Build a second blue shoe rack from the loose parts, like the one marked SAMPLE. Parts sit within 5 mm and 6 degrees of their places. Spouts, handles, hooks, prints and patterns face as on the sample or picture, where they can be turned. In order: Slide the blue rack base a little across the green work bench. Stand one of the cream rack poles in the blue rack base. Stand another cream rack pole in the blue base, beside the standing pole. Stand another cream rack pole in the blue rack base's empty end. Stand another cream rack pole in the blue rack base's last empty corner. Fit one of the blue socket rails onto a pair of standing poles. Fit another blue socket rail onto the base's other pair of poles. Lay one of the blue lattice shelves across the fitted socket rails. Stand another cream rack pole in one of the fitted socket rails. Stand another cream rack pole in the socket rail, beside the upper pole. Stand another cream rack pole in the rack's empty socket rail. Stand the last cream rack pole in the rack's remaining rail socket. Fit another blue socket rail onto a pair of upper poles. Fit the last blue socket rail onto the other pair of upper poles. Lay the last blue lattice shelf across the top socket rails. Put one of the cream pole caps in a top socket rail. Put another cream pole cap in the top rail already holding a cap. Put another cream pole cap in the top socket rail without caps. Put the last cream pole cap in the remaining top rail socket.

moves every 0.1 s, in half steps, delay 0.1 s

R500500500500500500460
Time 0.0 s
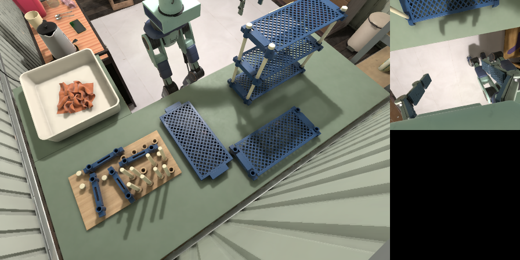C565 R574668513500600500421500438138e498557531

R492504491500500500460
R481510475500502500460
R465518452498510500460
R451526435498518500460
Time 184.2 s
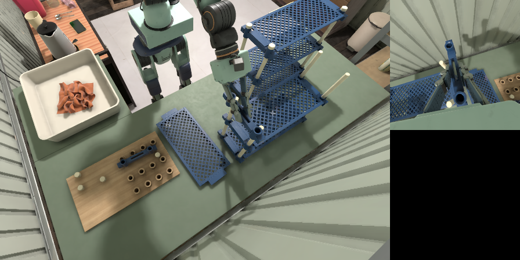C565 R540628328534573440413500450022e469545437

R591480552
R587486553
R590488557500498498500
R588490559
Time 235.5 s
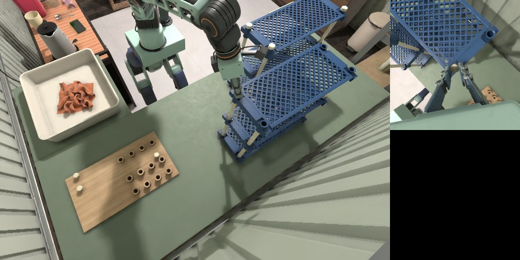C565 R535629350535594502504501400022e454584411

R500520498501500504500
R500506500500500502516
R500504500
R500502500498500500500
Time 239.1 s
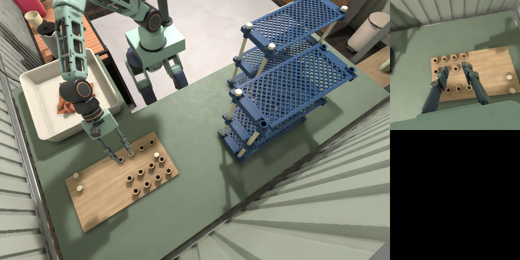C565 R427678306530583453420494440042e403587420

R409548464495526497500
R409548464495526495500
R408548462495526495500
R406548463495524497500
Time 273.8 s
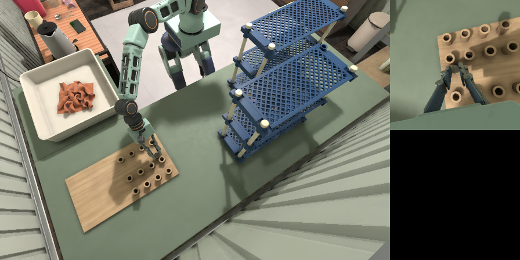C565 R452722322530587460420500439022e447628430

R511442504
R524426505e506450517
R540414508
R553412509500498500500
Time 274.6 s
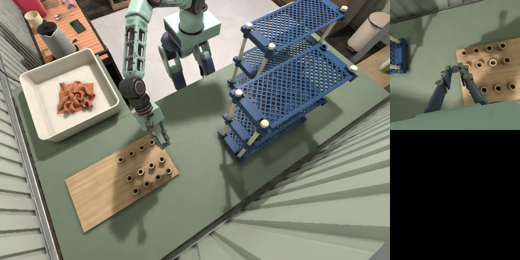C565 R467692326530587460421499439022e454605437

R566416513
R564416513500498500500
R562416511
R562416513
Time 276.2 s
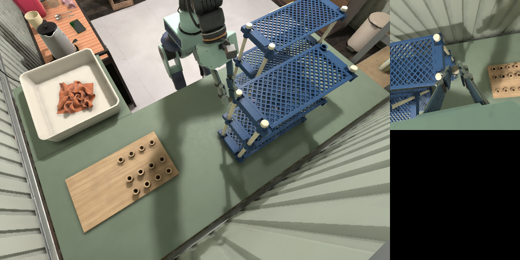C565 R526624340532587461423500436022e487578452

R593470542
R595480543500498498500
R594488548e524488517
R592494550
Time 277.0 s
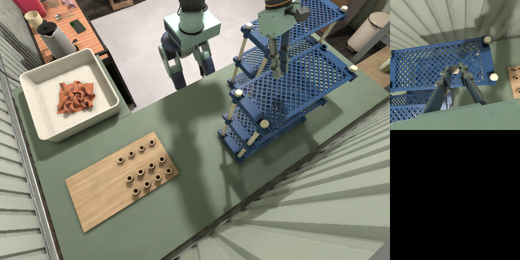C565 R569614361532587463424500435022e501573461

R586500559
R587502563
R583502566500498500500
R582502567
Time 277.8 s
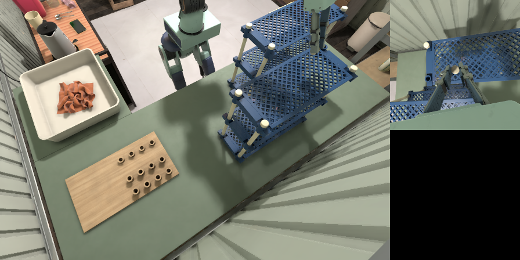C565 R607615390533587463425500434022e515571469

R578514567500498500500
R573518564
R553526548e524508499
R530528526
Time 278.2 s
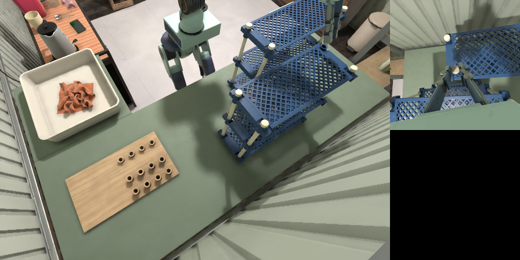C565 R624618405533587463426500433022e523573471

R510518508
hold
hold
hold
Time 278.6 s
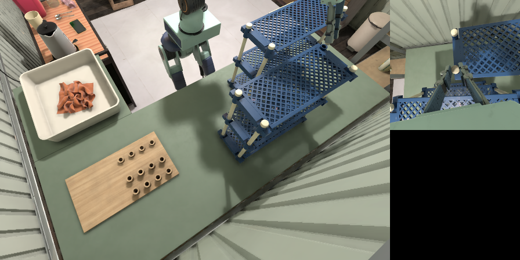C565 R628622409534587463426501433022e524574470

hold
hold
R498510500
R498520500
R498520500
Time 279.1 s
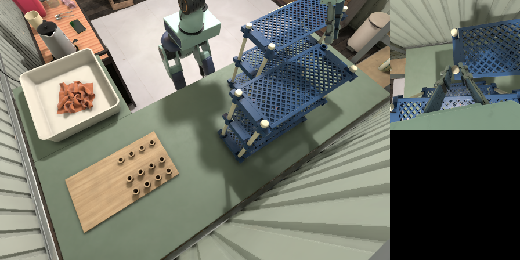C565 R627623409534587464426501433022e524574470

R500516500500500502500
R500520500
R502528500501500504500
R500532498
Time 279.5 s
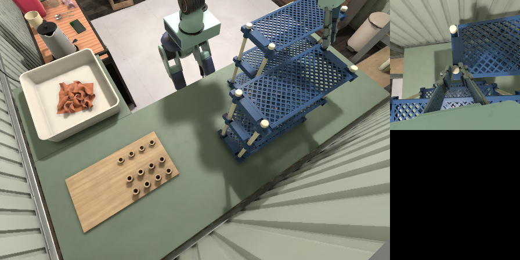C565 R627626409534587463426500433022e524573470

R500536498
R499544496505500505500
R501550496
R501546496506500507500
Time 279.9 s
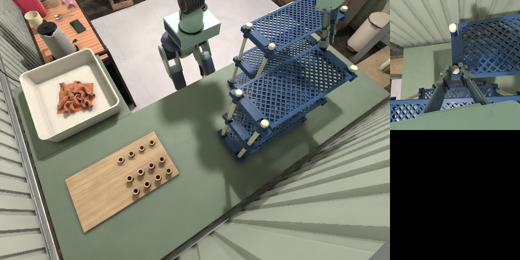C565 R627628409533587463426500433022e524573470

hold
hold
R502524498503502504500
R500508498502500502516
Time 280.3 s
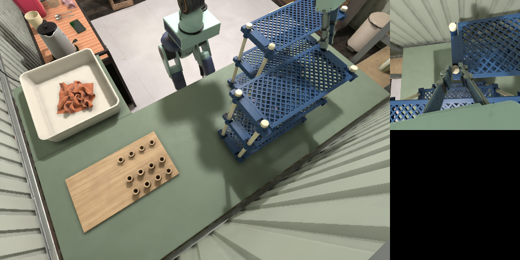C565 R627629409534587463426500433022e524574470

R500504498502500500500
hold
hold
hold
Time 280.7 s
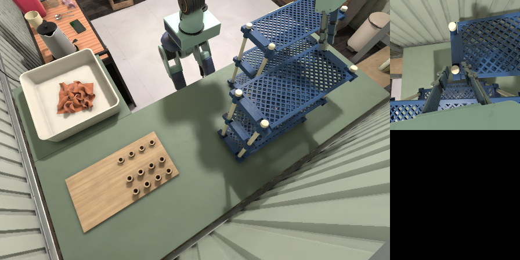C565 R627629409534587463426501433038e523573471

hold
R500486500
R498470502
R486456511
R470448523500500500532
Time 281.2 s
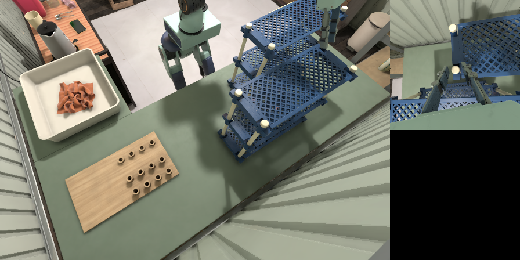C565 R627626409534587464426501433038e524573471

R452444535
R444446543
R451456537
R467474525
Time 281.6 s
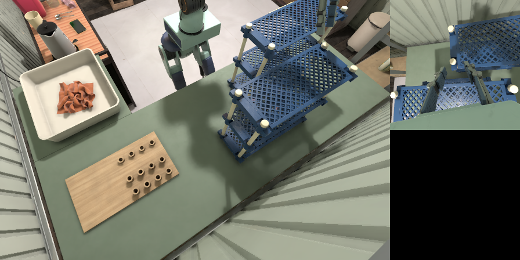C565 R619615414534587463426501433053e515568479

R484490512500500502500
hold
hold
hold
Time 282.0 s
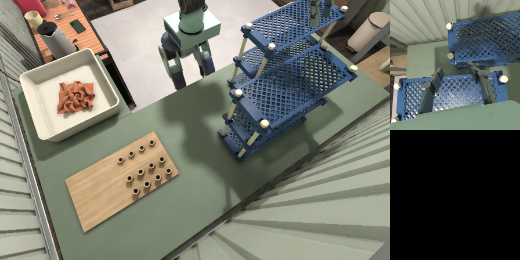C565 R613610419534587463426500433070e512566483

hold
hold
hold
hold
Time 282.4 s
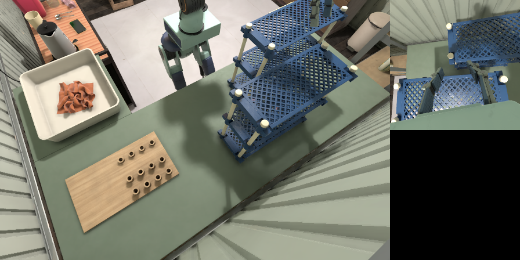C565 R613610419533587463426500433070e512566483

hold
hold
hold
hold
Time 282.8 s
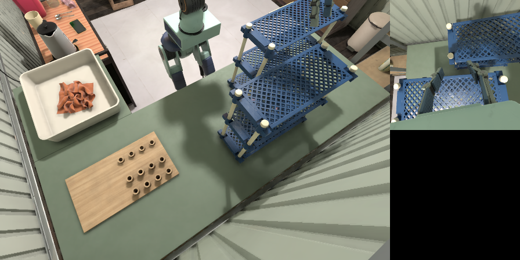C565 R613610419533587463426500433070e512566483

done
